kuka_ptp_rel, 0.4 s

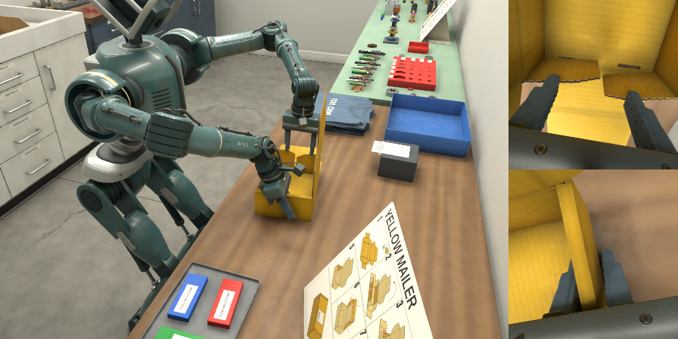R joints 101 27 -123 101 66 -52 79, 525 -103 24, 43 6 -90, 12 -99 0, 19. L joints 102 32 -110 94 100 -76 -30, 483 137 87, -1 0 -100, -100 -3 1, 68. Torso joints 317. Base. Camera 736 -984 746, -29 79 -54, 94 34 0

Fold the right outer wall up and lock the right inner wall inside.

R: PTP_REL {A1 2.22, A2 0.08, A3 0.34, A4 -0.44, A5 6.47, A6 -0.23, A7 -4.19}
R: GRIP(0.0)
L: PTP_REL {A1 -0.38, A2 -0.51, A3 0.58, A4 -1.79, A5 1.89, A6 -1.39, A7 -1.22}
